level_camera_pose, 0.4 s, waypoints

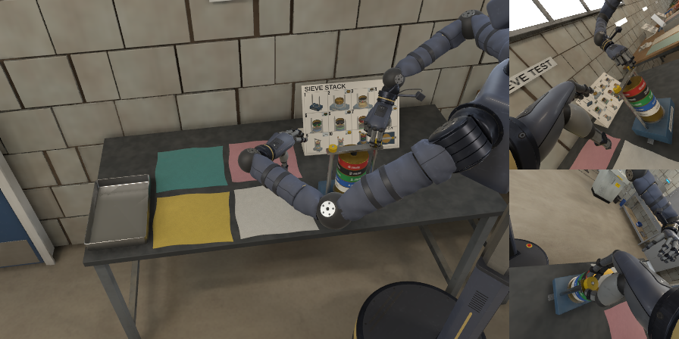R 401 1036 1214, 0 100 0, -53 0 -85, 21, tips 14 25 124, 24 59 125, 6 61 125, -10 43 56, -22 41 51. L 102 997 1119, 38 82 43, -54 58 -61, 96, tips 15 12 123, 21 -106 124, 4 -106 125, -13 -107 122, -28 -104 102. Base. Camera 1324, -2 69 72, 100 3 0
R600759554500600500447500415021t500500500i500500500m500500500r500500500l500500500 L525749530538582543446558439096t500500500i500500500m500500500r500500500l500500500 B500500500

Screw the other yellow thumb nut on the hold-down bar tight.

R600759554501600500417500445006t503521494i497488495m499492497l500499500
